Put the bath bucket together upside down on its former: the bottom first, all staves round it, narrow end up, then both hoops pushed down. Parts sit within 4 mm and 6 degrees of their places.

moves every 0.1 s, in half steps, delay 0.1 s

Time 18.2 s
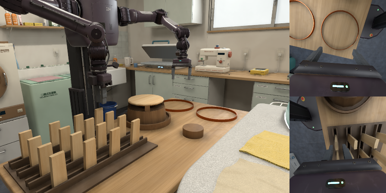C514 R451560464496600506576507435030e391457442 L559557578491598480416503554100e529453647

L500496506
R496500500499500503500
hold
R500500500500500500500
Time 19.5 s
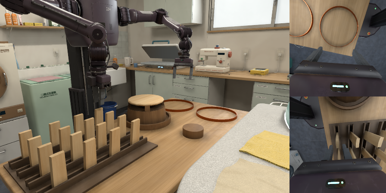C514 R450560463492599507575511435030e393457442 L560557580489598482416500554100e529453646

R495534504
R495524504
R497514503
R496508501
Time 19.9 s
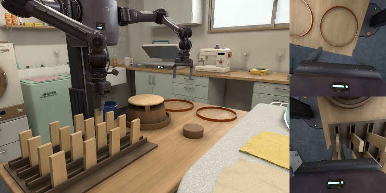C514 R449567464491599507575511435030e394459442 L560557580489598482416500554100e529453646

hold
hold
R498498501499500498470
hold
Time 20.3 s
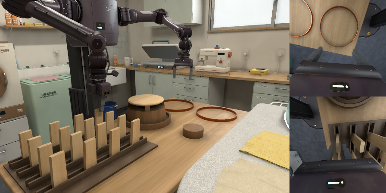C514 R449568464492599507575511435030e395460442 L560557580489598482416500554100e529453646

R498500501
hold
hold
hold
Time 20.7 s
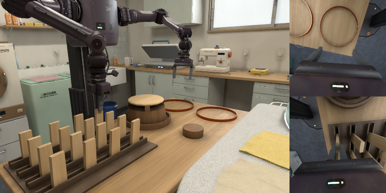C514 R449568464492599507575510435011e394460442 L560557580489598482416500554100e529453646

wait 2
R496468501
R498440507
R509438529
R519452555
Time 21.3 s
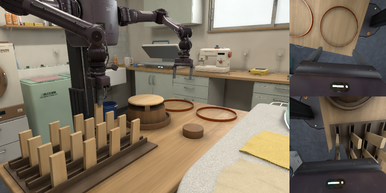C514 R450560465493599507575510435011e392458442 L560557580489598482416500554100e529453646

R532474584e569492497
R541492606e599500501 L500500500
R542498615e611506509
R542498615e612512519
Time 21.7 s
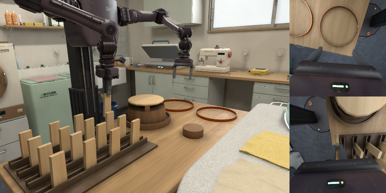C514 R457555485492599506575510435011e405456441 L560557580489598482416500554100e529453646

R545500611
R548504608
R562512594
R570518576
